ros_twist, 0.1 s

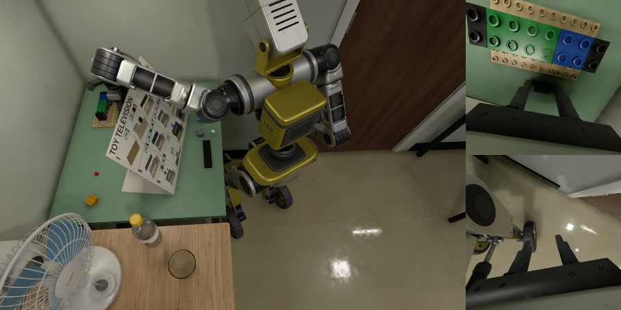R 85 -271 453, 0 0 -100, 18 -98 0, 48. L 460 438 782, -1 0 -100, 89 -45 0, 48. Base. Camera -423 468 1677, 42 -30 -86, -52 -85 4

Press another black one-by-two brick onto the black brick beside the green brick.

right_twist: {linear: {x: 0.000, y: 0.000, z: 0.000}, angular: {x: 0.00, y: 0.00, z: 0.00}}
right_gripper: {position: 0.048}
left_twist: {linear: {x: 0.000, y: 0.000, z: 0.000}, angular: {x: 0.00, y: 0.00, z: 0.00}}
left_gripper: {position: 0.048}
cmd_vel: {linear: {x: 0.000, y: 0.000}, angular: {z: 0.00}}
